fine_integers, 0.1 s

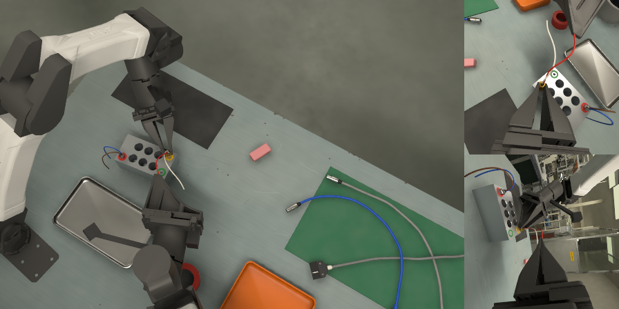R 312 124 124, 83 54 -11, 9 6 99, 0. L 379 169 66, -37 -59 -71, -84 54 -1, 10. Camera 198 -151 962, 27 23 -94, 64 -77 0
31217,12369,12364,9367,17181,15459,0,37904,16913,6578,11512,-21307,4888,1029

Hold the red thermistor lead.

31232,12374,12391,9368,17177,15466,0,38039,17047,6607,11471,-21483,4817,683
